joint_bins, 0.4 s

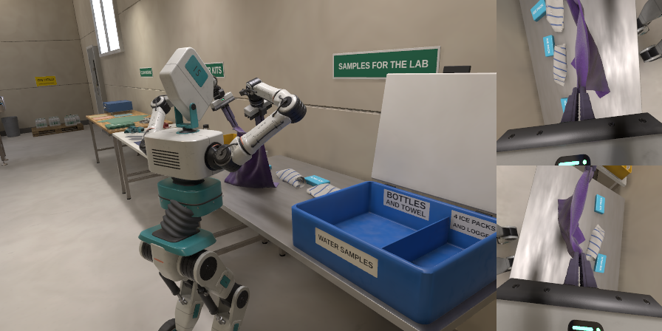R joints 145 48 -103 114 -64 77 -7, 424 -131 356, 45 25 -86, 87 -32 37, 5. L joints 128 35 -95 84 -64 86 -60, 515 117 356, 28 -28 -92, -87 33 -37, 5. Torso joints 300. Base. Camera -962 -1156 687, 75 60 -28, 61 -79 -7

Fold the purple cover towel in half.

130 135 129 128 130 135 121 4 129 123 130 128 128 125 134 7 128 128 128 128
